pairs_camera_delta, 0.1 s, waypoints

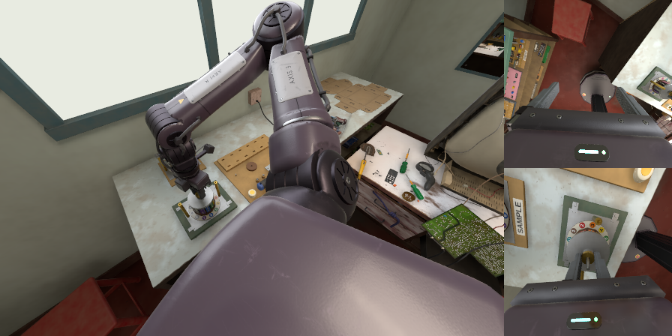R -183 86 577, 0 64 77, 85 41 -34, 23. L -474 207 186, 0 64 77, 45 -69 57, 110. Base. Head -63 50. Camera 612, 0 -64 -77

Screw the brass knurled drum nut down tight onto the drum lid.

R: position x=+0 y=+0 z=+0 rotation rx=+0.0 ry=+0.6 rz=+0.6 grip=+8 | L: position x=+0 y=+0 z=+0 rotation rx=+0.1 ry=+0.0 rz=+0.0 | base forward=+1 left=+0 turn_left=+0.0 | head pan=+0.1 tilt=+0.0
